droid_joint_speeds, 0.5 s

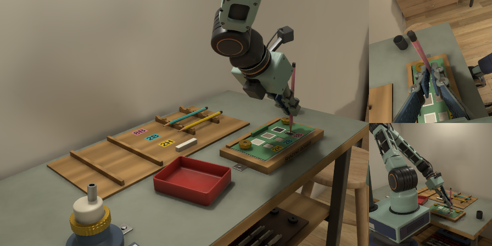R joints -74 49 -58 131 -2 37 113, 349 -51 87, -1 -71 -71, -100 1 1, 7. Torso joints 338. Base. Camera -62 663 396, 67 -63 -39, -70 -71 -6

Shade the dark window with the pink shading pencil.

[0.03, 0.01, 0.01, -0.04, 0.00, 0.01, -0.02, 1.00, 0.000, 0.000, 0.000, 0.000]
